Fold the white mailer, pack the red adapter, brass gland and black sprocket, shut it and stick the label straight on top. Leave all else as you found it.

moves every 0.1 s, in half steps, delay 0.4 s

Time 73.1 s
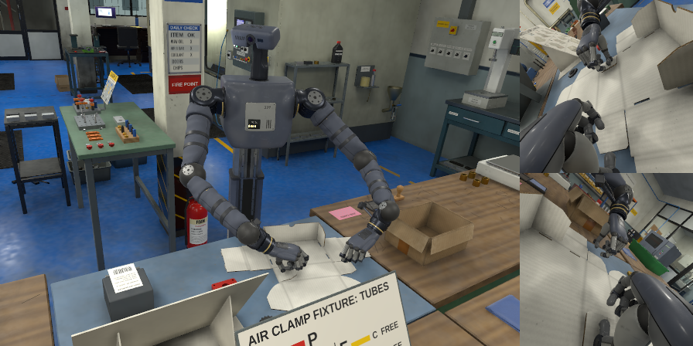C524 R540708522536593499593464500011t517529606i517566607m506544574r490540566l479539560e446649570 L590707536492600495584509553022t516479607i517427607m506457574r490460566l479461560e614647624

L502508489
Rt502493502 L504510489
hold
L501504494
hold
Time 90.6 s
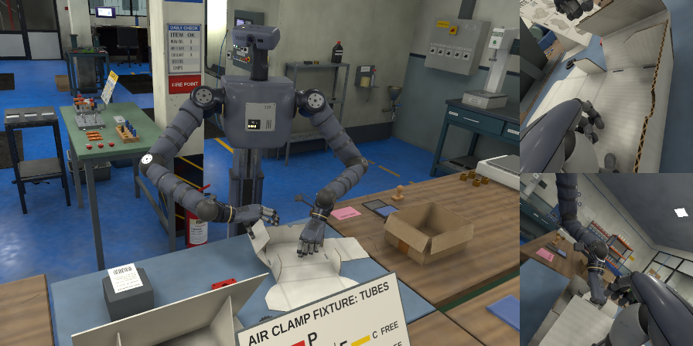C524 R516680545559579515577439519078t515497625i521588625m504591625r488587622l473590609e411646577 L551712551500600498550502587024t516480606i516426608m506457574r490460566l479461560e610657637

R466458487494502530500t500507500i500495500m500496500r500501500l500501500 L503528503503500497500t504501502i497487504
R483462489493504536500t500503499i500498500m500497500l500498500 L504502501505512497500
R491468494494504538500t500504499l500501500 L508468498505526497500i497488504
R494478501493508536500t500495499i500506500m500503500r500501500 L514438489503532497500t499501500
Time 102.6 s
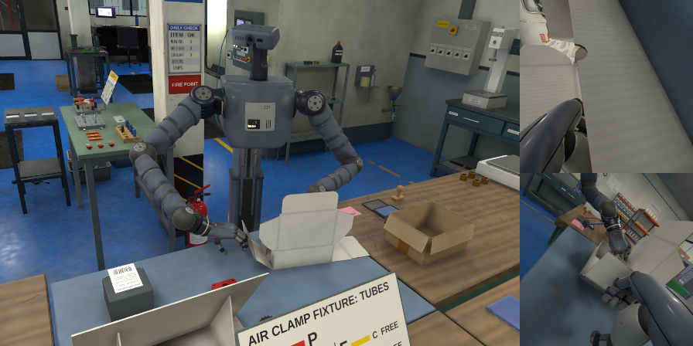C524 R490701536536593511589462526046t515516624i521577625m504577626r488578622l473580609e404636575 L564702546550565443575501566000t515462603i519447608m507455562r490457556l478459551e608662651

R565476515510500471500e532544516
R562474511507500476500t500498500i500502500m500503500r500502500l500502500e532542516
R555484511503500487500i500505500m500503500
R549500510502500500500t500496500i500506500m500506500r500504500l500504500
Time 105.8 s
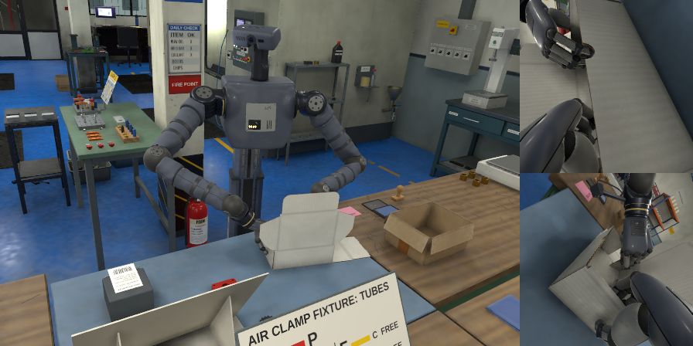C524 R518702538523595478593485532022t516533623i521571625m504570625r488567622l472569609e416633566 L565701546547569445576501565000t516462604i519448608m507455562r490457556l478459551e611660650

R496508501487500499500t502516494i500487497r500496499l500499500 L511518506507500503500
R496512499477502499500t503517494i500486497m500496499 L513512505511502504500
R495516495469502496500t503517494i500486496m500495498l500499500 L511506504511502506500
R497516495464502495500t504516494i499486496m500494498r500496499
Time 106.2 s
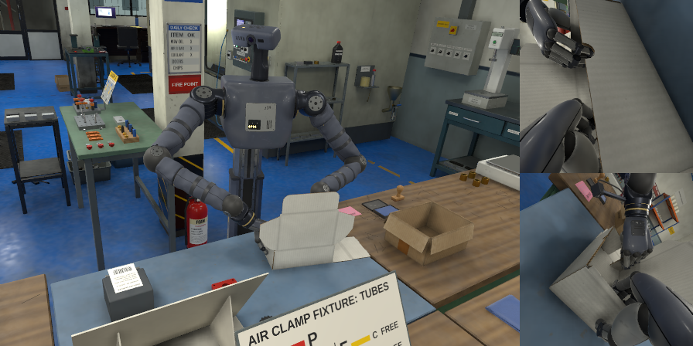C524 R518702539523594476593485532019t515534622i521569625m504568625r488566622l473566609e416633566 L565701546546569445576501565000t516462604i519447608m507455562r490457556l478459551e611659650

R497514497469502496500t504516494i499485496r500495498 L504506499502500502500
R499510494483502497500
R498508492t504517493i500486496m500495499r501495499l500499500
R498506492t504518493i499485496m501495499r501496499
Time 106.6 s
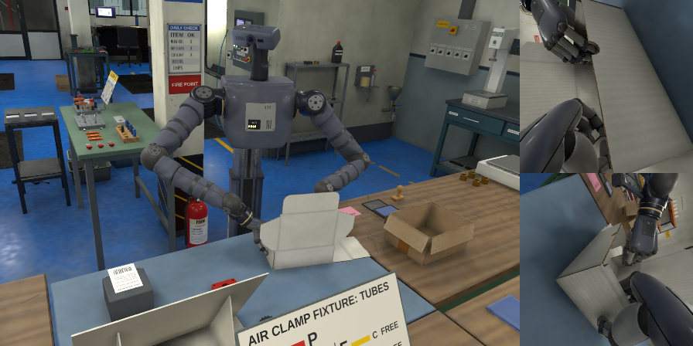C524 R517703538525587457594490534011t515540621i521566625m504566624r487564622l473565609e412634568 L567701548543574448577500564000t516462605i519448608m507455562r490457556l478459551e614656649

R499502494t504519492i499485495m501494498l500498500
R499500494t504520491i499484495m500494498r500495498
R499500494t505522490i499483494m500493497l500498500
R499500496
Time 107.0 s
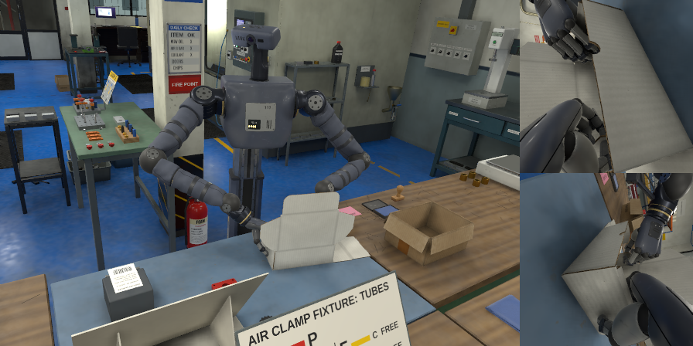C524 R517703537526583450594491534009t515541621i521564625m504564624r488563622l473564609e411637571 L567701548543574448577500564000t516462605i519448608m507455562r490457556l478459551e614656649

Rt505523489i499482494m500492497
Rr501494498l500498499
hold
hold
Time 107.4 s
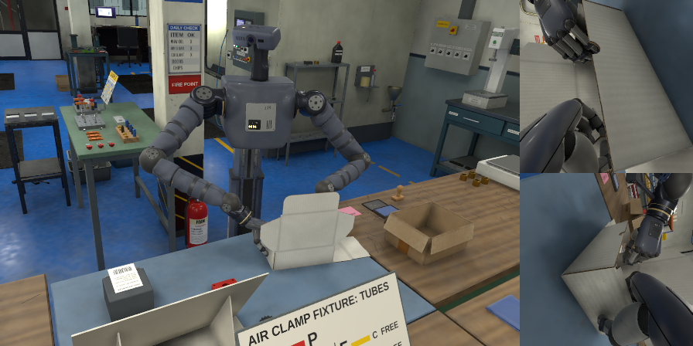C524 R517703537526583450594491534008t515541621i520564625m504564624r487563621l472563609e411636570 L567701548543574448577500564000t516462605i519448608m507455562r490457556l478459551e614656649

R500496498
R500492498
hold
hold
R500498498
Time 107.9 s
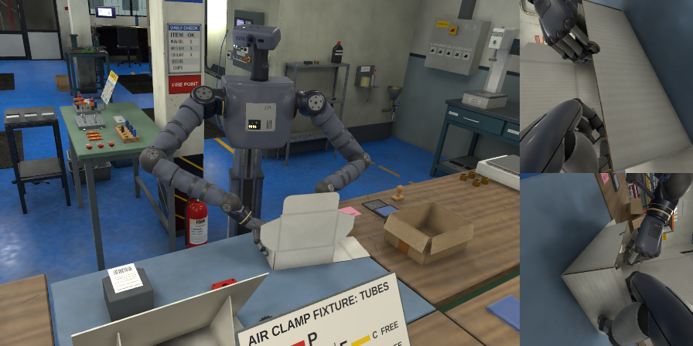C524 R517703537526583451594492534007t515541621i520563625m504563624r488562621l472562609e411636570 L567701548543574448577500564000t516462605i519448608m507455562r490457556l478459551e614656649

hold
hold
hold
R500514498t505520491i500485495m501494498r500496499l500499500
R500528498t505516493i500487495m501495498
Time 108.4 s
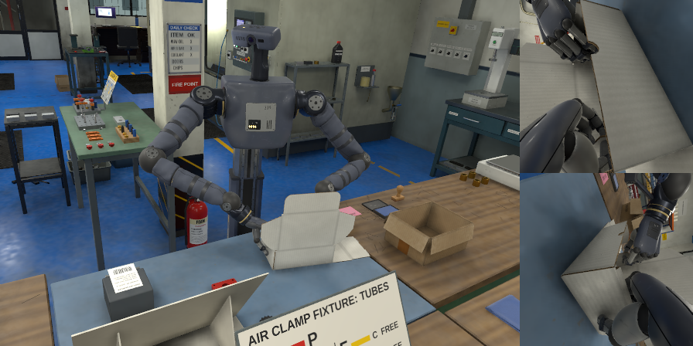C524 R517702537526583450594492534007t515541621i520563625m504563624r488562621l472562609e411636570 L567701547543574448577500563000t516462605i519448608m507455562r490457556l478459551e614656649

R500534502t505514494i500488496
R498546502500500500500t505512496i500490497m500497499 Lt503482489i504517487
R500552502t505511496i500493498m500499500
R498556502t502511496r500499500
R494556501r500499500
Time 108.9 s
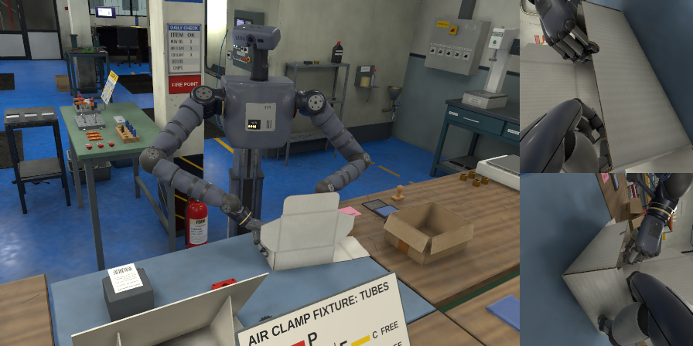C524 R517704536527582449594491534005t515541621i521561624m504562624r487561621l472562609e412637571 L567701548543574448577500564000t516462605i519448608m507455562r490457556l478459551e614656649

hold
Rt503513496
Rt504512496i500497499
R494540499t504516495i500496499m500499500r500499500
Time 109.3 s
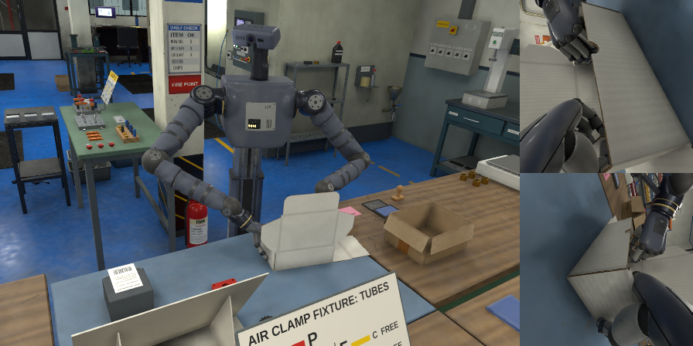C524 R518707537526583450594490533007t513537622i521557623m504560623r487559621l472561609e413638570 L567701548543574448577500564000t516461605i519448609m507455562r490457556l478459551e614656649

R497520495496494501500t505526488i499490496m500496498r500497499l500499500
R495498487496492501500t506528487i499489496 L500506490
R480496472495492497500t506529486i499487495m500495498 L483506477
R461496463i500486495r501496499l500499500e488446480 L463506463
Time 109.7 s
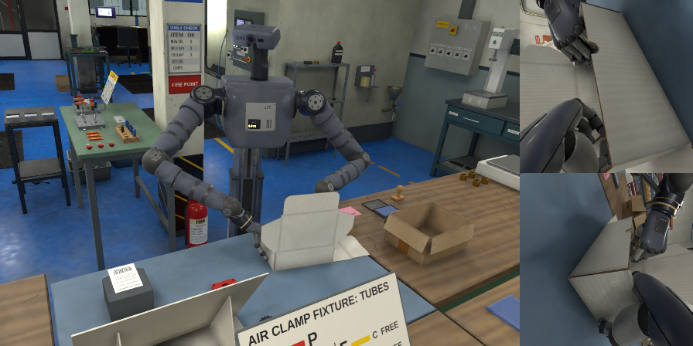C524 R518707537525583451594490533006t513537622i521557623m504560624r487559621l472561609e413638570 L567701548543574448577500564000t516461605i519448609m507455562r490457556l478459551e614656649

R451496463497498497500m500495499e475470499 L453506461
R455498471e472498514 L456506464
R462498475i499486494l501499500e470518525 L463506469
R468498476t504529486e475524526 L467506472
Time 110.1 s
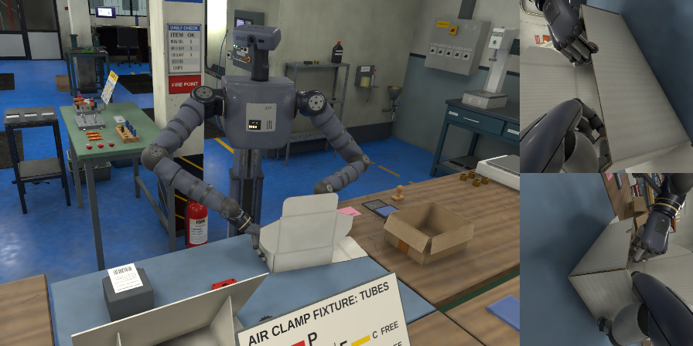C524 R514707531526583451593492536004t514539623i520557624m504559623r487559621l472561609e413630566 L563701544542574448577500564000t516462605i519448609m507455562r490457556l478459551e611659645

R471498478e480522523 L472508473
R476498483e484518520 L477508478
R486498491e489514515 L487506488
Re494510509 L497506495
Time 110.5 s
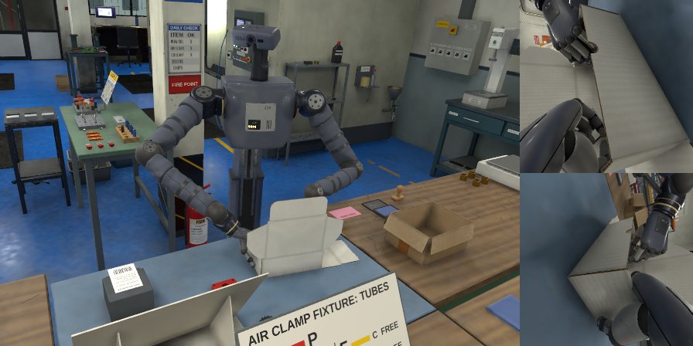C524 R504707524526583451593492535004t514539623i521557624m504558624r488559621l473560609e408631569 L554701537543574449577500564000t516462605i519448609m507455562r490457556l478459551e603663637

hold
hold
R503498503499498496500
hold
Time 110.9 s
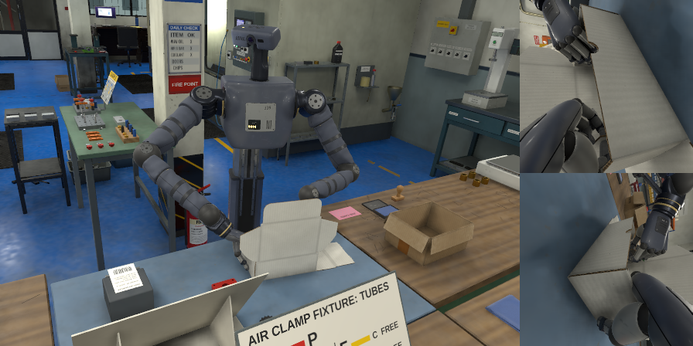C524 R501706522526583451593492536004t514539623i521557624m504558624r488559621l473560609e406632571 L550701534543574449577500564000t516462605i519448609m507455562r490457556l478459551e600664634

L506508501505506503500
L513506503512516508500
L518506506519522510500
L517506504521524512500
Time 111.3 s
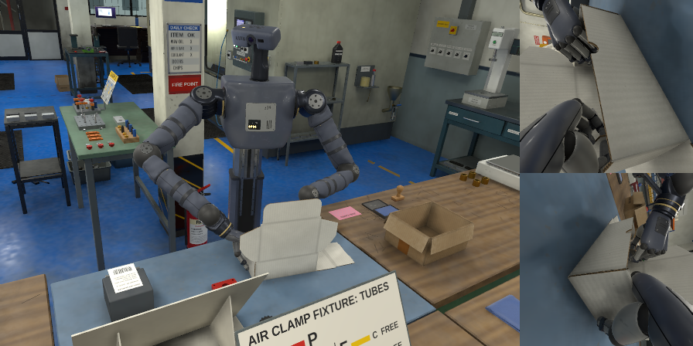C524 R501706522526583451593492535004t514539623i521557624m504558624r488559621l473560609e406632571 L550701534543574449577500564000t516462605i519448609m507455562r490457556l478459551e600664634

L517506504523524511500
L517506503523524511500
L515506503522524510500
L515506503522524510500
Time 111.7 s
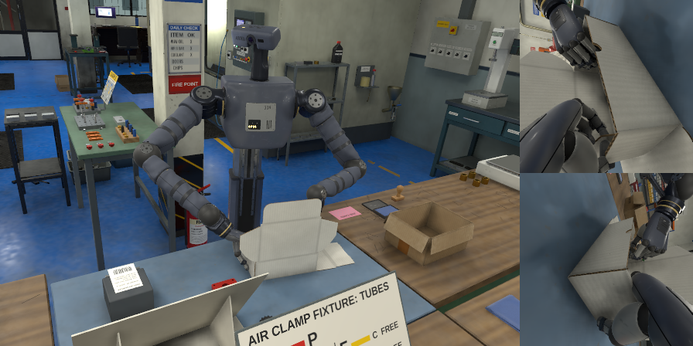C524 R501706522526583451593492535004t514539623i521557624m504558624r488559621l473560609e406632571 L551702536529582452586500551000t516461605i519448609m507455562r490457556l478459551e609656631

L513506501518518508500t501491494i502509494
L508506500511510504500t499500500i500501500
Lt500502500i500499500
Lt500503500i500497500
